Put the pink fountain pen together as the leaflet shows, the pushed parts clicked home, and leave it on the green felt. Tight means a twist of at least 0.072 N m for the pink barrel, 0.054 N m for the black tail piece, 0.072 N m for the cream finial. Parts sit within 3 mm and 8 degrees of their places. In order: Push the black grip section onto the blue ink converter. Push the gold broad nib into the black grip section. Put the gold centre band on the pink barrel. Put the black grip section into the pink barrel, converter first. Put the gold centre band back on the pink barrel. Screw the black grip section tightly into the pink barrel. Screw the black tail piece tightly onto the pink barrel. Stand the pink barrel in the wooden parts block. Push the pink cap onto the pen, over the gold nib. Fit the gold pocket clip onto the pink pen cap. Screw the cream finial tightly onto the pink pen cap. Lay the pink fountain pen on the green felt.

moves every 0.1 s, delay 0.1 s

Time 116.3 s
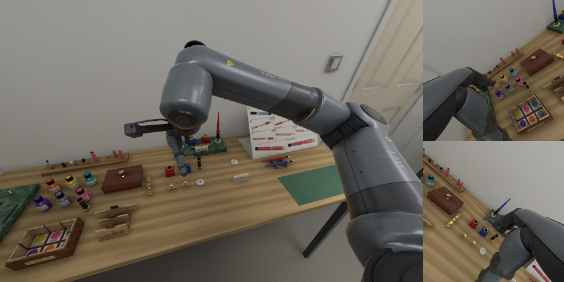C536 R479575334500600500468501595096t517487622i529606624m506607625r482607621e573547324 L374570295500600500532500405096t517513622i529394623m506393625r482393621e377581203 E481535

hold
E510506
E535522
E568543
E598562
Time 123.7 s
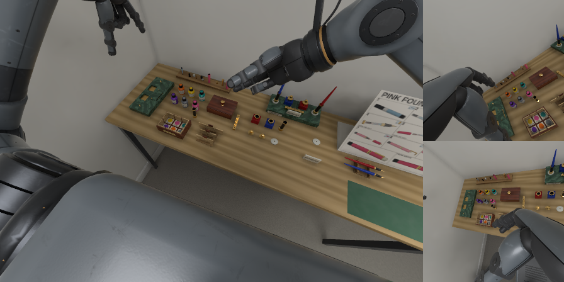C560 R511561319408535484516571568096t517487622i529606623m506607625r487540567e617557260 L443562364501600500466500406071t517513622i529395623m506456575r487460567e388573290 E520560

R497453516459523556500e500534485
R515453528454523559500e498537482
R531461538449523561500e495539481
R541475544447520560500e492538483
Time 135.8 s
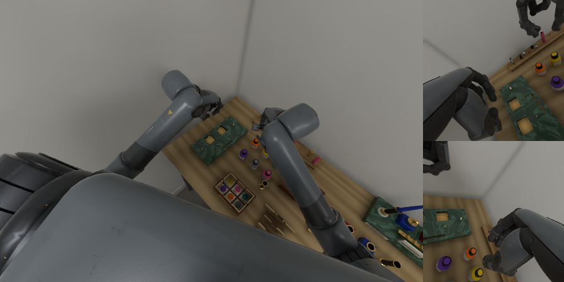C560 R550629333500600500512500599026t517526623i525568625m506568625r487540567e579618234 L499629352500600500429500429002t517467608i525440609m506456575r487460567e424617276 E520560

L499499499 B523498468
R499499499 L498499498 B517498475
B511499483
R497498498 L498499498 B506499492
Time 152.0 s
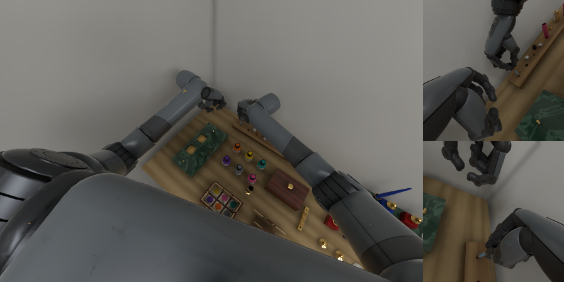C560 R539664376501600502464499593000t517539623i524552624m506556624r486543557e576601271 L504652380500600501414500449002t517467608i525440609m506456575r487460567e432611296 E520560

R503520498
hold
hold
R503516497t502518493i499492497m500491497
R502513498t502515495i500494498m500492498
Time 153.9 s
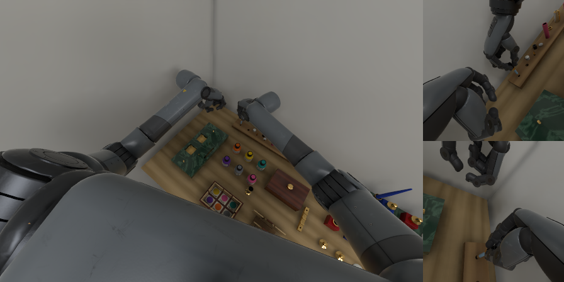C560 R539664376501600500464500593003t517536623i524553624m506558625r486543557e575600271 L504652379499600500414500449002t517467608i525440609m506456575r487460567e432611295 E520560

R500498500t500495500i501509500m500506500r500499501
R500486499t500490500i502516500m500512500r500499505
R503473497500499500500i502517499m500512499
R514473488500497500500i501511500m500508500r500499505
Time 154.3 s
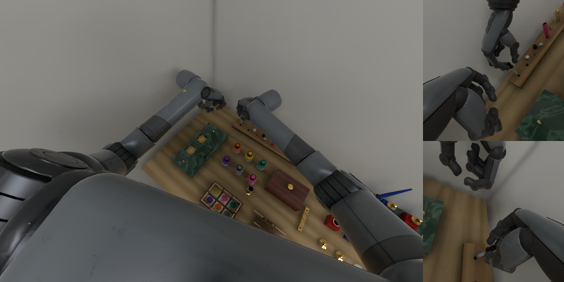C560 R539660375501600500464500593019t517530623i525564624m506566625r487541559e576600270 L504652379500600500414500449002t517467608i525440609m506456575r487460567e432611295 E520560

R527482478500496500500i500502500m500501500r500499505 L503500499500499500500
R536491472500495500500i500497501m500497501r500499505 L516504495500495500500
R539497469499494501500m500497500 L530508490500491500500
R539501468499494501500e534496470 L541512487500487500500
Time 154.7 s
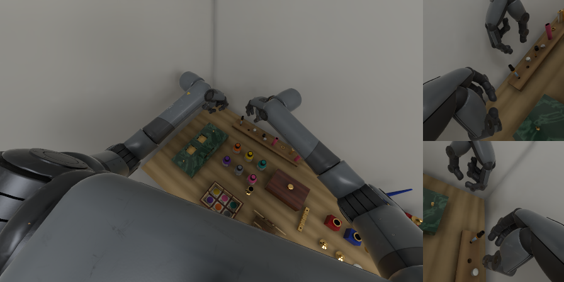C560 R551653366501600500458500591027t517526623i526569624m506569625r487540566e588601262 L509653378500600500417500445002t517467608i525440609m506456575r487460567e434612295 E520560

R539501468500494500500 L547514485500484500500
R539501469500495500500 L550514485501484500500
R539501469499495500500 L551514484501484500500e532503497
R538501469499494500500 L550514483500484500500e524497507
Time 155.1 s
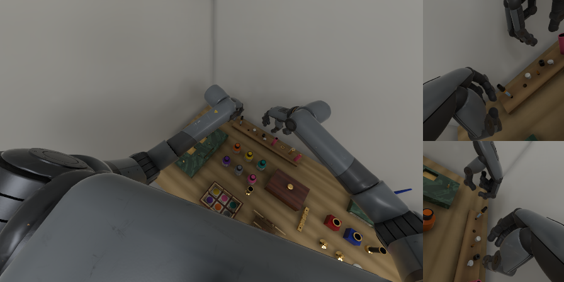C560 R567653352501600500450500587026t517525623i525568625m506568624r487540567e602599248 L529659371500600500431500427002t517467608i525440609m506456575r487460567e448616290 E520560

R538501469499494500500 L550515484500484500500e525493512
R532500474500495501500 L550516485500483500500e530489514
R524500481500497501500 L547515485500484499500e532486514
R514501489499498500500 L532514490501489499500e523488511
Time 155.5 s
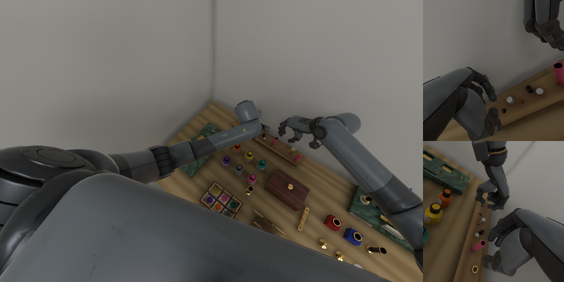C560 R582653340500600501443500582026t517525623i525568625m506568624r487540567e611594235 L551665364499600500451499413002t517467608i525440609m506456575r487460567e460613295 E520560

L514512496501494499500e511493508
L503508499500497499500e504497505
hold
hold
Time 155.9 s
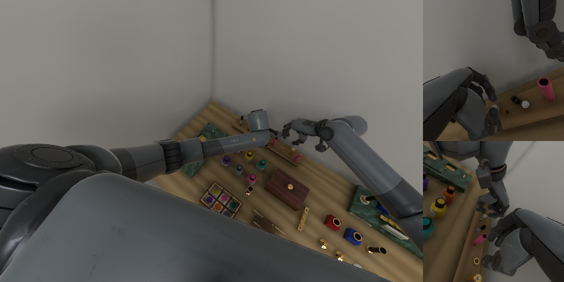C560 R585653338500600500442500582026t517525623i525568625m506568624r487540567e613593233 L558670362500600500459500409002t517467608i525440609m506456575r487460567e467609298 E520560

L500499500
hold
hold
L500507500
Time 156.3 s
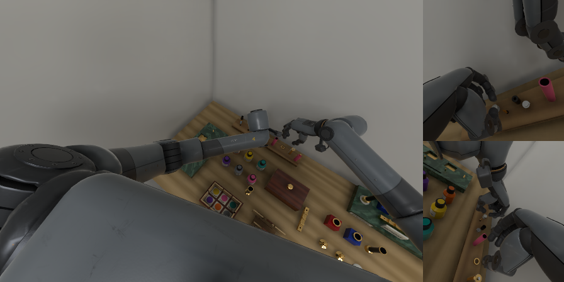C560 R584654338500600500442500582026t517525623i525568625m506568624r487540567e613593233 L557670363500600500459500409002t517467608i525440609m506456575r487460567e467609299 E520560

L500515500
L501520500
L501521500
L500516500
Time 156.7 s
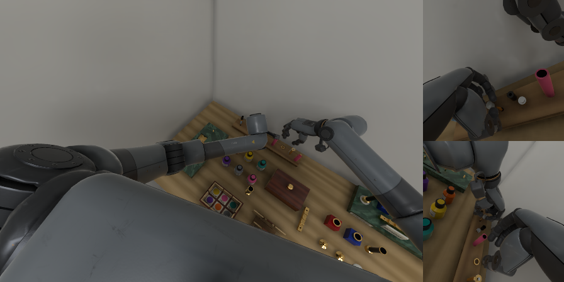C560 R585653338500600500442501582026t517525623i525568625m506568624r487540567e613593233 L558676363500600500459500409002t517467608i525440609m506456575r487460567e469609298 E520560

L500508500
L500502500
hold
hold
Lt500496500i500505500
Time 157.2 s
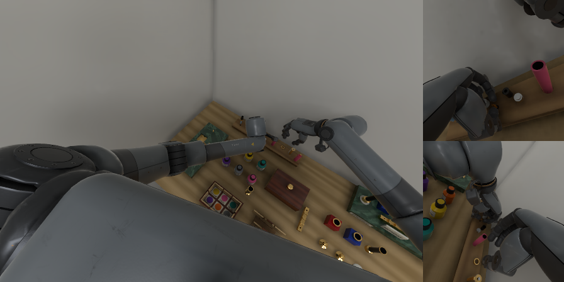C560 R585653338500600500442501582026t517525623i525568625m506568624r487540567e613593233 L558680363500600500459500409002t517467608i525440609m506456575r487460567e471609297 E520560

hold
Lt500496500
Lt500496500i500505500
Li500505500
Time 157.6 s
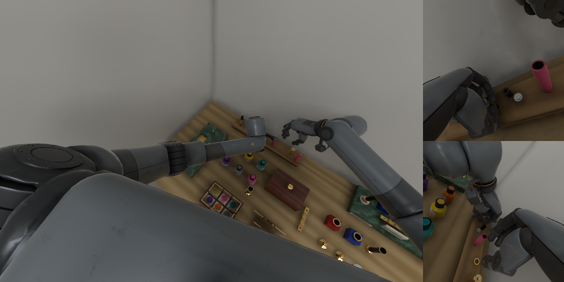C560 R585653338500600500442500582026t517525623i525568625m506568624r487540567e613593233 L558680363500600500459500409000t517463608i525445609m506456575r487460567e471609297 E520560

Lt500497500
Lt500499499i500501499
L500501500t501497497i500502497m500500497r500500497
Lt501496497
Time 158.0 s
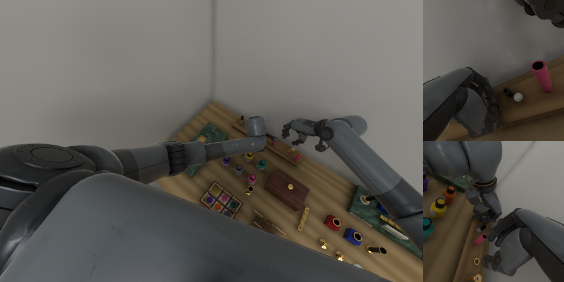C560 R585653338500600500442500582026t517525623i525568625m506568624r487540567e613593233 L558680363500600500459500409000t517463608i524447609m506456575r487460567e471609297 E520560

Lt501495498i500504498m500500497r500500497
Lt501495498m500500497r500500497
Lm500500497r500500497
Lm500500497r500500497
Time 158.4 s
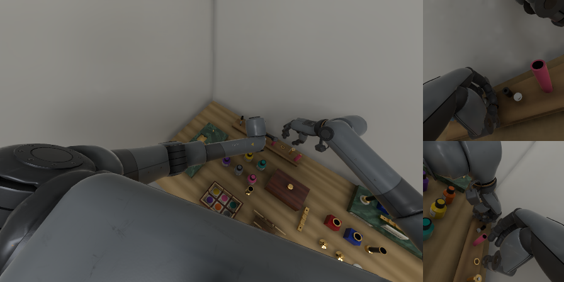C560 R585653338500600500442500582026t517525623i525568625m506568624r487540567e613593233 L558680363500600500459500409000t517462608i524447609m506456571r487460563e471609297 E520560

Lm500500497r500500497
L500499500
L500495500m500500497r500499497
L500490500500501500500
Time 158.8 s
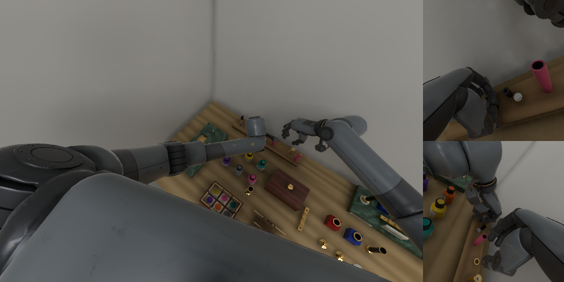C560 R585653338500600500442500582026t517525623i525568625m506568624r487540567e613593233 L558679363500600500459500409000t516462608i524447609m506456567r487460559e471609297 E520560

L499486500m500500497
L497483502499503500500r500499499
L490478509499512501500
L483474515500522500500m500499499r500499499
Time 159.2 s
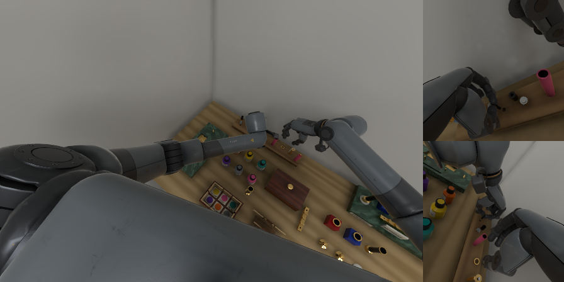C560 R584653338500600500442500582026t517525623i525568625m506568624r487540567e613593233 L557673363500600500454500411000t516462608i524447609m506456564r487458557e468609298 E520560

L477472521500528500500e462485528
L473471523500531500500
L472470525499533500500
L474473523499531500500
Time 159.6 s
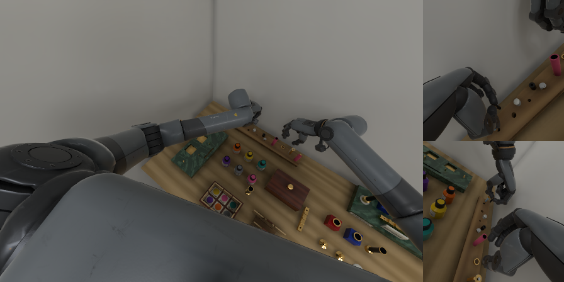C560 R585653338500600500442500582026t517525623i525568625m506568624r487540567e613593233 L546661372499600500422500438000t516462608i524447609m506455564r486458557e453604309 E520560

L482483516499523499500
L490496509499514499500
L496504504500506500500
L499504502500502500500
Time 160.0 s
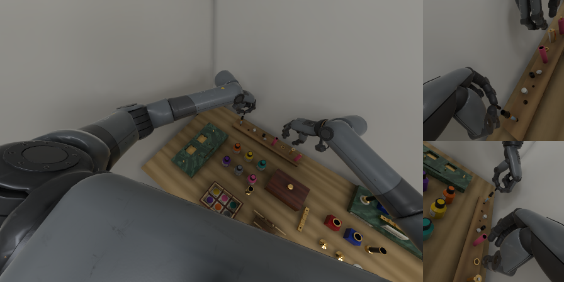C560 R585653338500600500442501582026t517525623i525568625m506568624r487540567e613593233 L540655379500600500407500464000t516462608i524447609m506455564r486458557e446594317 E520560

L500503499
hold
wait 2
L499501500
L498502500
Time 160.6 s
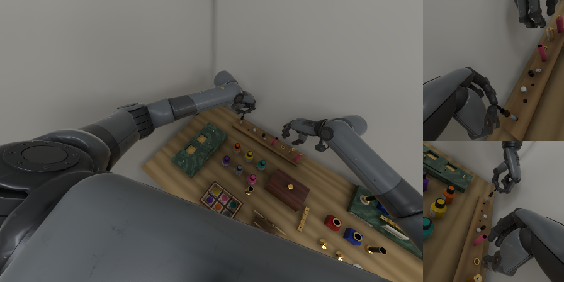C560 R585653338500600500442501582026t517525623i525568625m506568624r487540567e613593233 L540656379500600500406500465000t516462608i524447609m506455564r486458557e447594318 E520560

L498503500
L498503500
L499504500
L500504500
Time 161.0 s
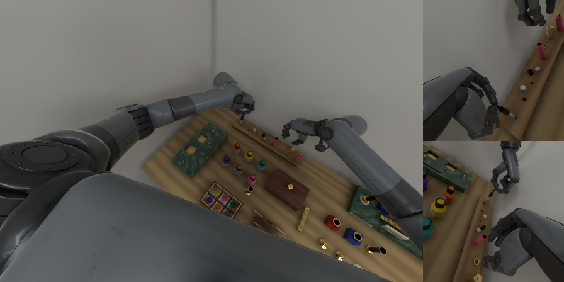C560 R585653338500600500442500582026t517525623i525568625m506568624r487540567e613593233 L539658379500600500406500465000t516462608i524447609m506455564r486458557e446594317 E520560

L500504500t503495497r500499500
L500504500
L500504500
L500503499
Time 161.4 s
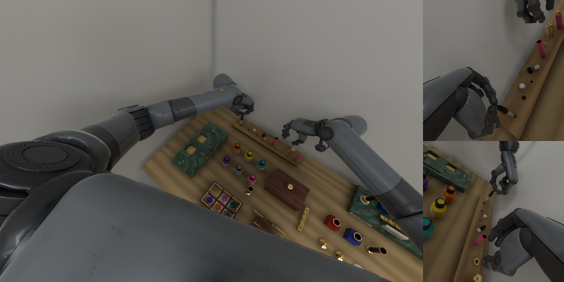C560 R585653338500600500442500582026t517525623i525568625m506568624r487540567e613593233 L539660379500600500406500465000t517462608i524447609m506455564r486457557e447595317 E520560

L500503499
L500503500
hold
hold
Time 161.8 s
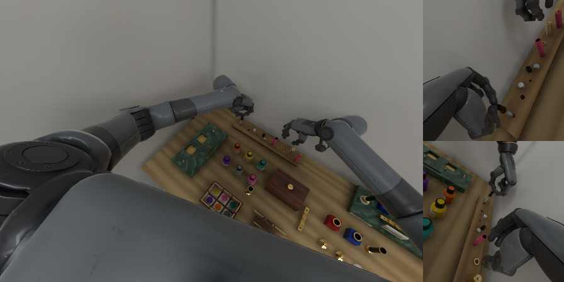C560 R585653338500600500442500582026t517525623i525568625m506568624r487540567e613593233 L539661379500600500406500465000t517463608i524447609m506455564r486457557e447595317 E520560

hold
Lt501497499i500502499
L500500500t500500501i500501500
Lt500501500i500499500
Lt500502500i500498500
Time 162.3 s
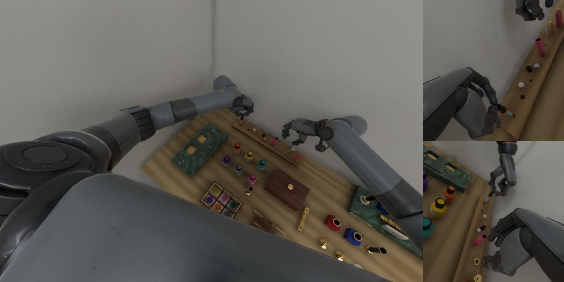C560 R585653338500600500442500582026t517525623i525568625m506568624r487540567e613593233 L539661379500600500406500465000t517463608i524447609m506455564r486457557e447595317 E520560

Lt500503500i500497500
L500499500t500503500i500497500
L500496500t500508500i501491500m500501504r500502504
L499493499t500510500i501488500m500500506r500503506
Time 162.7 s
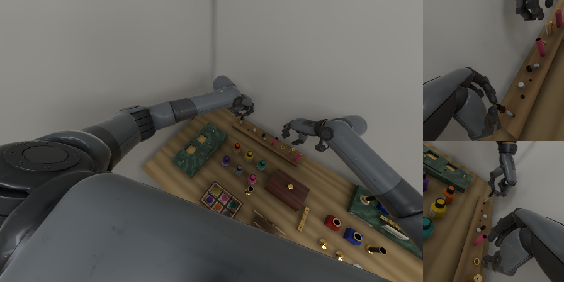C560 R585653338500600500442500582026t517525623i525568625m506568624r487540567e613593233 L539661379500600500406500465000t517465608i525445609m506455564r486457557e447595317 E520560

L496492494t500508499i501490500m500500506r500503507
L493494488501500501500m500500506r500501506
L491496487t500501500m500500505r500500504
L492499488m500501504r500500503
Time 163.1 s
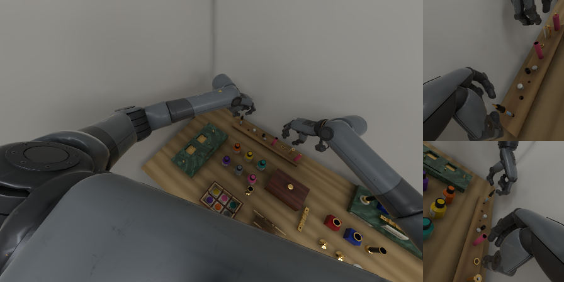C560 R584654338500600500442500582026t517525623i525568625m506568624r487540567e613593233 L537658376500600501406500465013t517474607i526433609m506456570r487460564e443595316 E520560

L495500493m500500503
L499500497500500500500
hold
hold
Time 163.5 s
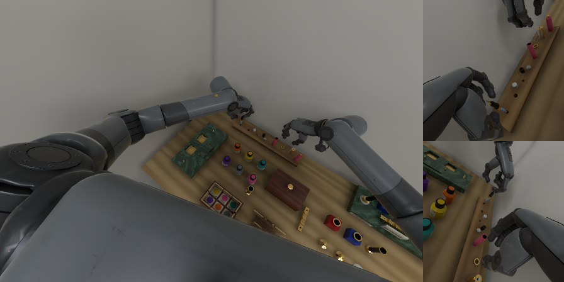C560 R585653338500600500442500582026t517525623i525568625m506568624r487540567e613593233 L535658373499600501406500465013t517474608i526433609m506456575r487460567e440596315 E520560

hold
hold
L500503500
L500505500
L500506500
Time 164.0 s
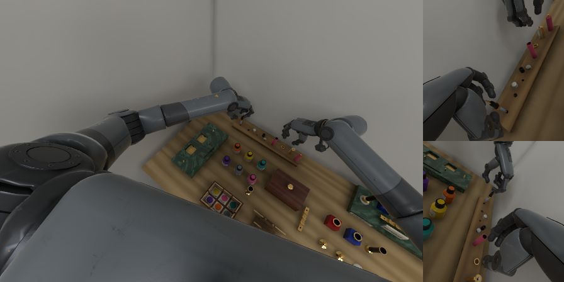C560 R585653338500600500442500582026t517525623i525568625m506568624r487540567e613593233 L535659373499600501406500465014t517474608i526433609m506456575r487460567e440596315 E520560

L500506500
L500505500
L500504499
L500503499
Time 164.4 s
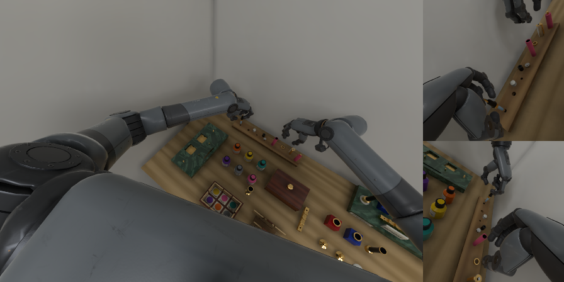C560 R585653338500600500442501582026t517525623i525568625m506568624r487540567e613593233 L535661373499600501406500465014t517474608i526433609m506456575r487460567e440597314 E520560

L500503500
hold
L500502500500500500500
hold
L499502500
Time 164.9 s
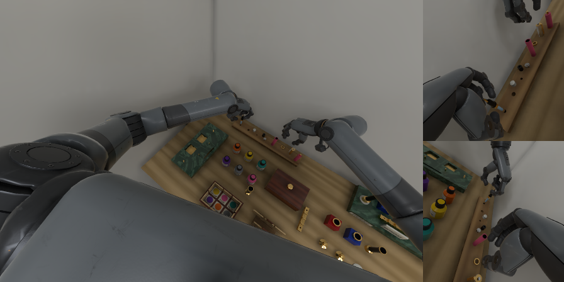C560 R585653338500600500442500582026t517525623i525568625m506568624r487540567e613593233 L535661373500600502406500465014t517474608i526433609m506456575r487460567e441597314 E520560

hold
L499505500m500501501
L499508500
L499511500
L498513500
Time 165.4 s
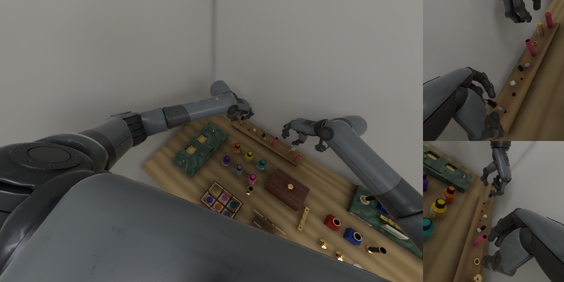C560 R585653338500600500442500582026t517525623i525568625m506568624r487540567e613593234 L536662374501600502406501465013t517474608i526433609m506457574r487460567e441598314 E520560

Lm500499502
hold
Lm500499503
Lm500499504
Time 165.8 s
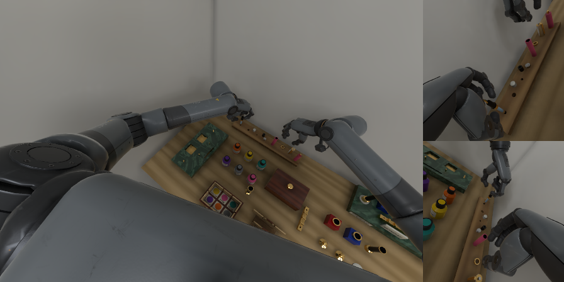C560 R585653338500600500442500582026t517525623i525568625m506568624r487540567e613593234 L536662374501600503406502465013t517474608i526433609m506457573r487460567e441598314 E520560

hold
Rt500496501i501505501m500496498 Lm500499505
Rt500485502i502518502m500484487
Rt500472501i503529501m500477470
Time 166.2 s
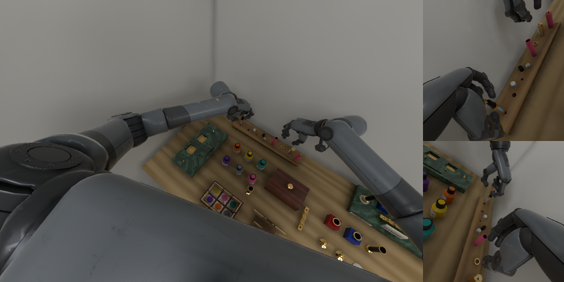C560 R585653338500600500442500582028t517524624i526571625m506566623r487540567e613593234 L536662374501600503406503465013t517474608i526433609m506457574r487460567e441598314 E520560

Rt500467498i503529499m500481459 Lm500499504
Rt500475497i502521497m500491465
Rt500486497m500497482
Rm500498494
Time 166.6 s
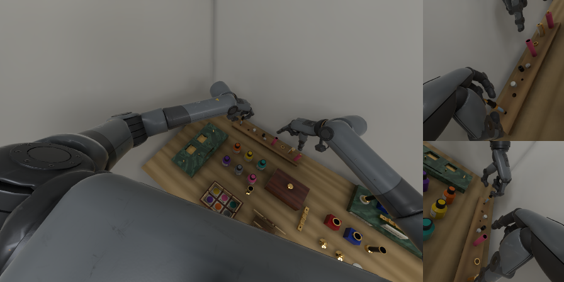C560 R585653338500600500442500582067t517490623i529603624m506544580r487540567e613593234 L536662374502600503406503465014t517474608i526433609m506456575r487460567e441598314 E520560

Rm500500497
R501502502500501500500t500502501i499497501m500501497
R502506503500508500500t500508502i499492501 L496507500
R503511505500516500500t500511502i499488501 L496501498496499501500m500500502
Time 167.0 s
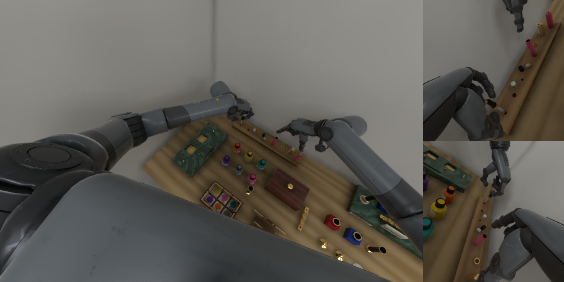C560 R585654338501600500444500583069t517488622i529603625m506544575r487540567e613593234 L536662374502600503406503465014t517474608i526433609m506456576r487460567e441598314 E520560

R504515506500522500500t500513501i499489500 L497494493489494497500
R504517505500525500500 L498487487481489492500
R503518504501526500500i499494493 L499485480476486489500m500500499
R504518503501527500500i499491487 L498490474474484488500m500500498
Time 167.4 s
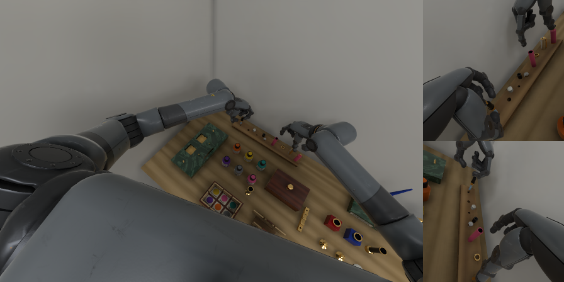C560 R586660340500600500475500597048t517502626i527590625m506544575r487540567e608599230 L535658368510598484411502454014t517474608i526433609m506456577r487460567e438598312 E520560

R504518504500527499500t500501496i499489484 L498494472473483488500
R504517504500525499500t500506492i499490489 L498495472473484488500
R502516503500516499500t500512484i499490495 L499496472474484487500
R501512501500506499500t500511486i499490499 L499497471474484487500e484513476
